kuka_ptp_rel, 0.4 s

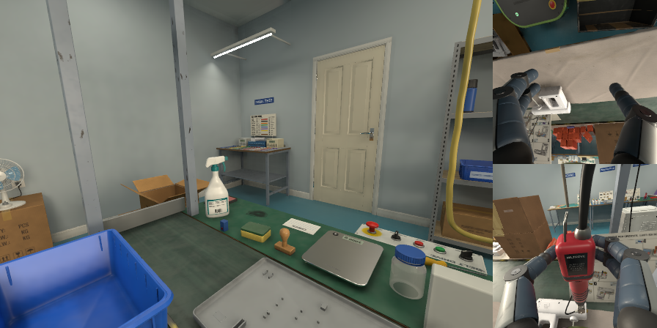R joints -24 -15 125 46 -32 52, 542 -13 1097, 99 12 -10, 11 -99 -2, 46, tips 0 -30 145, 12 32 146, -12 32 146. L joints 4 -44 144 -34 -75 -103, 267 281 924, 25 -7 -97, 28 96 0, 107, tips 0 63 145, 12 -62 147, -12 -61 147. Torso joints 669. Base. Camera 1039 -882 1139, -71 -69 -18, -69 72 -3

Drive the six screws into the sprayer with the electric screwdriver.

R: PTP_REL {A1 -0.30, A2 1.37, A3 -1.19, A4 -1.36, A5 -0.40, A6 1.00}
R: GRIP(31.1)
L: GRIP(106.9)
